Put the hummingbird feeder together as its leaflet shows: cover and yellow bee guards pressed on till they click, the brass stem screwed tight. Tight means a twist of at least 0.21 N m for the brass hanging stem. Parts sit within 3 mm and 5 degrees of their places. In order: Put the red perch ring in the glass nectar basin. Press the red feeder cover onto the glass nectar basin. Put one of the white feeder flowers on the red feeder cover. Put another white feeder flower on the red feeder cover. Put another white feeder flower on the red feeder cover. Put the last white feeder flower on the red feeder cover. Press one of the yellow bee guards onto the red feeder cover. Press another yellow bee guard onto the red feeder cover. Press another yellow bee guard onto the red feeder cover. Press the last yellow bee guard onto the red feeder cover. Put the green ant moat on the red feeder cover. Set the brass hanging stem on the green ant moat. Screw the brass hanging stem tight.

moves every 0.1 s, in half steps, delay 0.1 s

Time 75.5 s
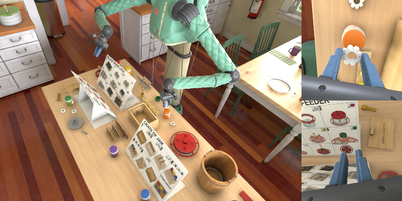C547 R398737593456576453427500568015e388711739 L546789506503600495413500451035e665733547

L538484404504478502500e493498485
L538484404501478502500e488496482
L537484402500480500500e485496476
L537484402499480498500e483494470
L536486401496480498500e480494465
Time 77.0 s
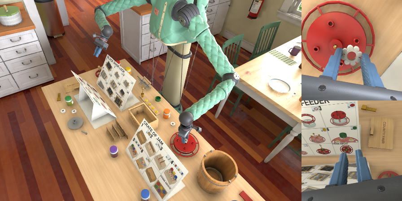C547 R398737593456576453427500568015e388711739 L571792433515598491444501417035e653727527

L505530490
L503526498
L501518502499500498500
hold
hold
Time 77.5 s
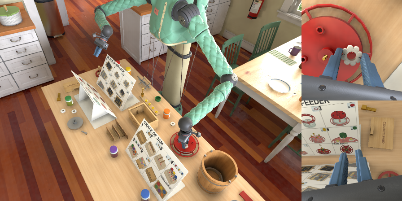C547 R398737593456576453427500568015e388711739 L572799430517598489444500417035e651729526

hold
hold
hold
L500496504
L499496506
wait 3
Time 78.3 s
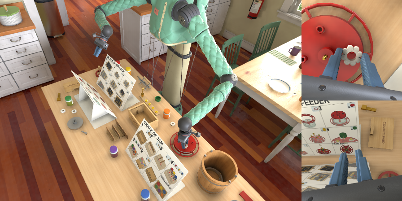C547 R398737593456576453427500568015e388711739 L572799430517598489444500417035e651729527

L503496501
L504500500498500501500
L503504501
L502506503
L502506503e486514500
L502506503
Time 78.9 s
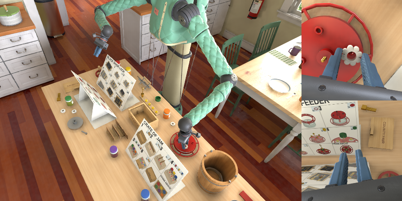C547 R398737593456576453427500568015e388711739 L573801430516598489444500417035e650730527

L501506502
L501506502
L499506503
L501506502
L501506502
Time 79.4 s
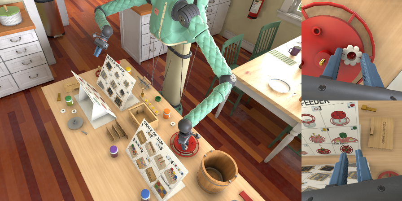C547 R398737593456576453427500568015e388711739 L573804430516598489444500417035e649731528

L502506503
L500506504
L500506504
L501504502
hold
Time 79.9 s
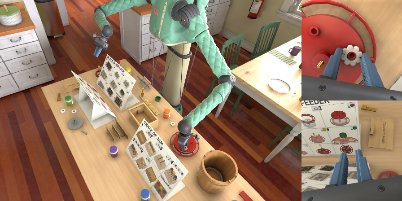C547 R398737593456576453427500568015e388711739 L573806430516598489444500417035e649732528

L499496503
hold
hold
L502496503
hold
hold
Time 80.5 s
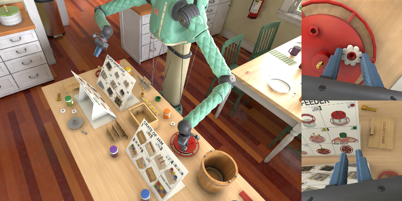C547 R398737593456576453427500568015e388711739 L573806430516598489444500417035e649732528

L501496502500500500511
hold
hold
hold
L499492503
L500476504
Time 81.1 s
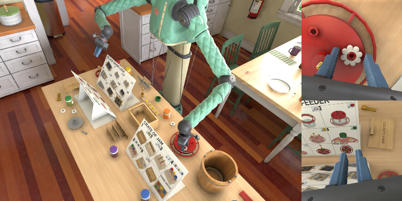C547 R398737593456576453427500568015e388711739 L573806430516598489444500417046e649732528

L500458504500502500500
L503438505497510495500
L504422507492520491500
L507410510490528488500
L507406515489532486500e534442486
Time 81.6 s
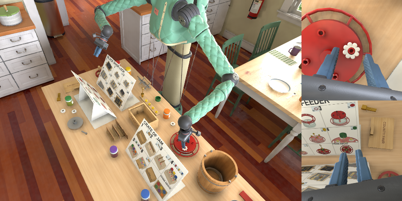C547 R398737593456576453427500568015e388711739 L573792431519597483436499423046e656722526

L507400519486532485500e535444492
L511400521484532486500
L512396523485532488500
L515398526485530488500
L516400528482530488500
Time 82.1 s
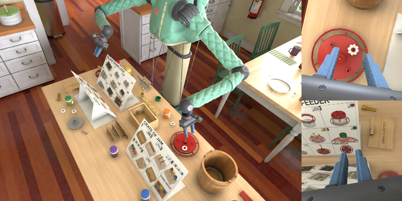C547 R398737593456576453427500568015e388711739 L576766435523590464416499446046e669708528

L516408528481530489500
L517418527480530491500
L516428525480530491500
L514442522481528493500e527504542
L512458518482522495500e517524544
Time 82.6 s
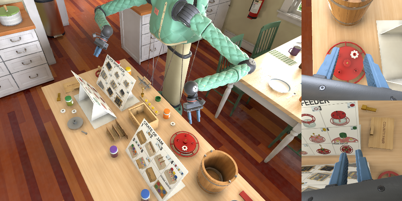C547 R398737593456576453427500568015e388711739 L580744442517580442404500472046e679705541

L510472512486516497500e508532538
L507484507492510498500e501526523
L502492503496506500500e494514506
hold
hold
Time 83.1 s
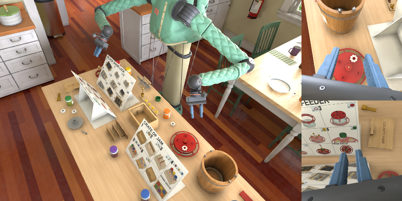C547 R398737593456576453427500568015e388711739 L581739444511574434401500483046e681710548

hold
B500499500
B499492498
L500496504 B498480496
B498467494
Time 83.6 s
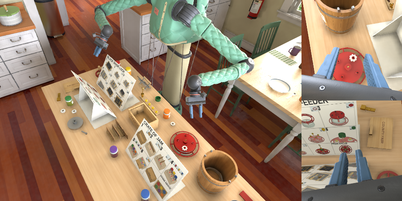C547 R397737596455576453427499569015e387711744 L579740446510575434401500484046e679711551

B497456491
B496448489
B495443488
B495441488
B495444489
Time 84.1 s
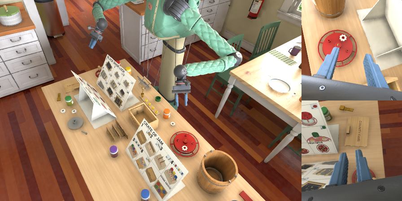C547 R379738629454576455430500572015e376711776 L555738472508574433401500488046e660710571

B496451490
B497459491
B498471494
B499485497
B500492501
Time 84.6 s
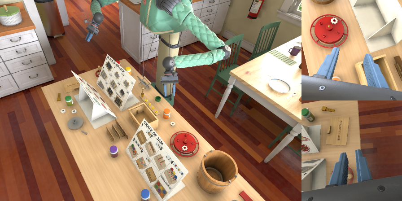C547 R369738650453576456432500573015e369712795 L541738489507574433400500490046e648711584

B500490508
B500483518
B501474527
B502465535
B502457542
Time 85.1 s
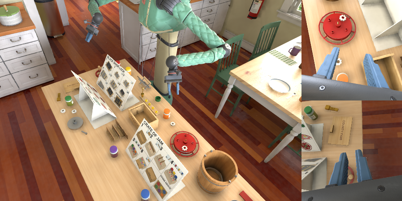C547 R369737646456576452427500568015e358711794 L553739498511575434402500483046e652710604

B503451548
B504445555
B504441558
B504438562
B504436563
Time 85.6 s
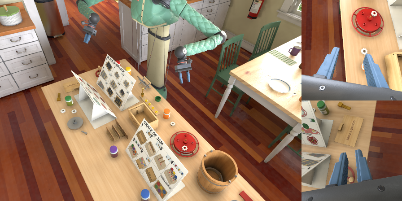C547 R368738639466576444414500552015e328711780 L578739531524574438407500463046e654710654

B505433566
B505436562
B504436562
B504440559
B504446553
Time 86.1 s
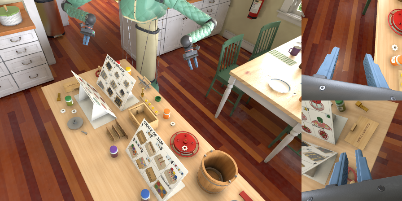C547 R369738631480576438405500530015e297711758 L598738575538574445418500443046e644710711

B503450549
B502457543
B502466534
B501474526
B501482517
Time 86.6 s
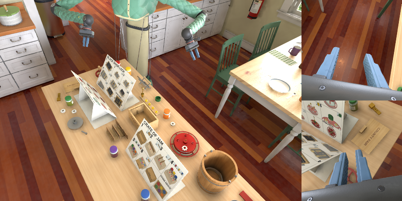C547 R371737625490576436401500516015e281712740 L606739603546574451428500431046e631711746

B500492508
hold
hold
hold
hold
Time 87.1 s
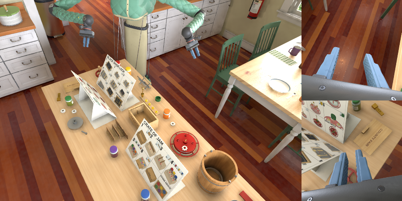C547 R372737624490576436401500515015e280712738 L608739606546575452429500430046e630711749

hold
hold
hold
hold
hold
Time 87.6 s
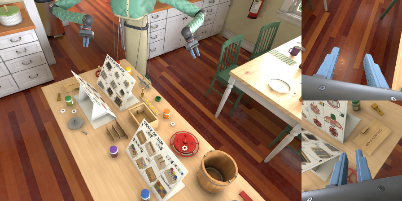C547 R372737624491576436401500515015e280711739 L607739606547574452429500430046e630711749

hold
B501497501
B503494503
B504491506
B505487507
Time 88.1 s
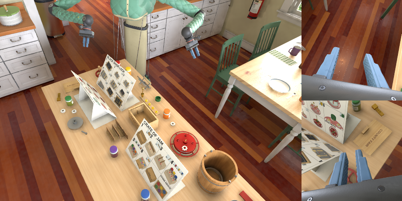C547 R371737623491576436401500514015e278711737 L606739607547574453429500429046e628710750

B507483509
B509480511
B511477512
B512474514
B513471516
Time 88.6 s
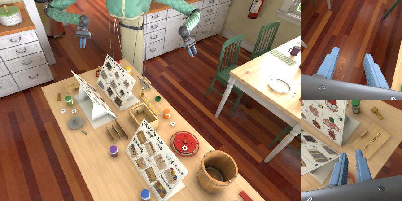C547 R365738619494576435400500510015e267711729 L601739613549574455432500427046e616710756

B515467518
B517464519
B518460522
B519459523
B521455524
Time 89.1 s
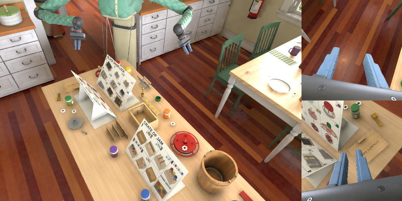C547 R355737611499576435400500502015e250711713 L591739623552574458438500422046e596710767

B522453525
B523450527
B524449528
B525447529
B526444530
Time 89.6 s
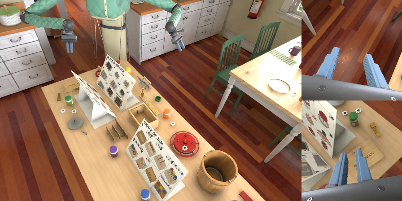C547 R343738598505576435400500492015e228711689 L576739634556574464446500416046e566710778

B528441532
B528440533
B529438534
B530437535
B531435536
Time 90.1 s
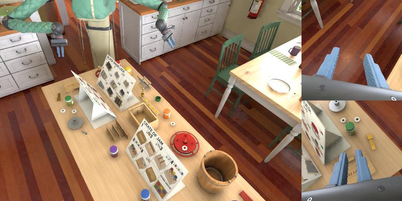C547 R330737582513576436402500479015e204711657 L557739647560574471457500410046e529710788

B531434536
B531434536
B532433537
B534431538
B533432537
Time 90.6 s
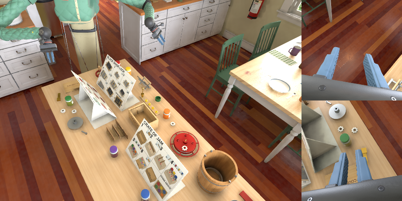C547 R319737562522576439406500466015e184711618 L535739658564574480470500404046e487711793

B533431537
B533430538
B534429539
B533431538
B533431538
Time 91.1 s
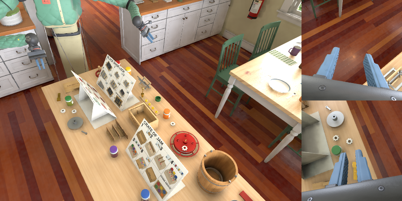C547 R310737539531576443412500453015e168711576 L510739665566574489484500401046e443711793

B533432537
B532432537
B531434536
B531435536
B531435536
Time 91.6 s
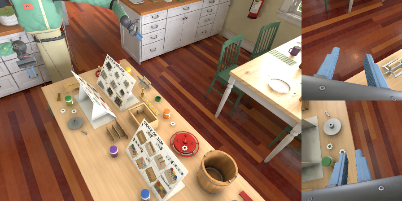C547 R304737517538576447419500441015e159712534 L485739669567574498498500400046e401711786

B531436535
B529438533
B529439533
B528442532
B527443531
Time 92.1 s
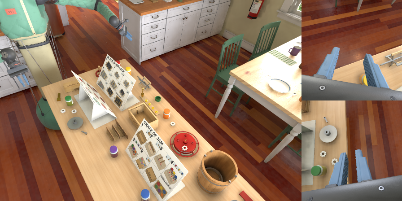C547 R302737495545576453427500431015e156711494 L462739669566574507511500401046e364711775

B525446530
B524449529
L497496502 B523450527
B522452526
B521455525
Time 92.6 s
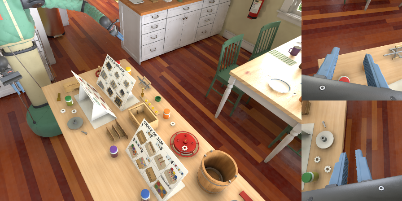C547 R302737478549576458435500424015e157711461 L443739668565574514521500402046e334711763

B520459522
B518460521
B516464520
B515468518
B514470516
